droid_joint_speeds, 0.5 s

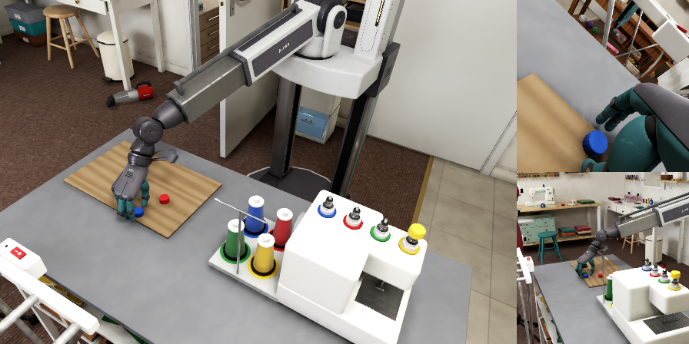R joints 14 72 198 23 -40 -38, 783 -120 26, 1 0 -100, 98 18 1, 46, tips 15 17 122, 24 79 123, 6 78 123, -9 31 79, -18 32 70. Torso joints 694. Base. Camera 1201 523 798, -65 -39 -65, -56 82 6

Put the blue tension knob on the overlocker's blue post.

[0.00, -0.01, 0.000, 0.00, 0.01, 0.00, 0.61, 0.000, 0.010, 0.000, 0.000, -0.011, 0.000, 0.000, -0.010, 0.000, 0.000, 0.000, 0.000, 0.000, 0.000, 0.000, 0.000, 0.000, 0.000, 0.000]
